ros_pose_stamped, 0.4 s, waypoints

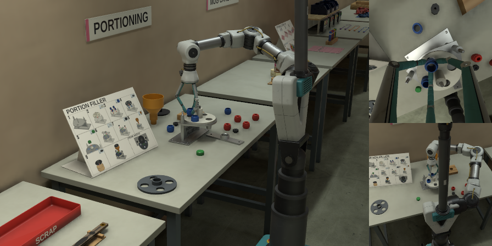R 553 -69 134, 0 0 -100, -86 -50 0, 31, tips 0 -19 198, 20 12 199, -20 12 199. Base. Camera -580 1940 900, 47 -81 -34, -87 -50 0
pose: {position: {x: 0.5532, y: -0.0690, z: 0.1336}, orientation: {x: 0.867, y: -0.499, z: -0.001, w: 0.001}}
gripper: {position: 0.0313}
thumb: {thumb_x: 0.0000, thumb_y: -0.0192, thumb_z: 0.1983}
index: {index_x: 0.0200, index_y: 0.0123, index_z: 0.1986}
middle: {middle_x: -0.0199, middle_y: 0.0124, middle_z: 0.1987}
base: {forward: 0.0000, left: 0.0000, turn_left: 0.000}

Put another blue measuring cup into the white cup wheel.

pose: {position: {x: 0.5540, y: -0.0695, z: 0.1290}, orientation: {x: 0.868, y: -0.497, z: 0.004, w: 0.000}}
gripper: {position: 0.0168}
thumb: {thumb_x: 0.0000, thumb_y: -0.0061, thumb_z: 0.1943}
index: {index_x: 0.0000, index_y: 0.0005, index_z: 0.1913}
middle: {middle_x: 0.0010, middle_y: 0.0004, middle_z: 0.1908}
base: {forward: 0.0000, left: 0.0001, turn_left: 0.000}
